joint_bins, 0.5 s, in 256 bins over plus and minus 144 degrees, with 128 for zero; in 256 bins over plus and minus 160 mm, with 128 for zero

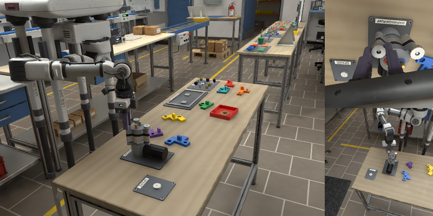R joints 89 97 -86 134 98 -88 15, 558 -130 148, -1 -1 -100, -50 87 0, 23. Torso joints 675. Base. Camera 1315 -788 628, -61 70 -39, 76 64 -4

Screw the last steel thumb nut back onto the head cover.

128 131 126 128 129 132 184 46 129 128 128 128
